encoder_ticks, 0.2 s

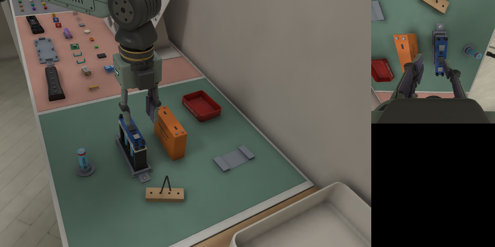R joints -59 107 82 112 72 90 -145, 671 6 131, 1 0 -100, -100 0 -1, 46. Torso joints 599. Base. Camera 499 -463 551, 40 63 -66, 88 -47 9
1373,3260,2985,3327,2871,3076,404,46,599,0,0,2048

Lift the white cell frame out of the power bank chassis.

1351,3263,2974,3366,2859,3074,386,46,599,0,0,2048
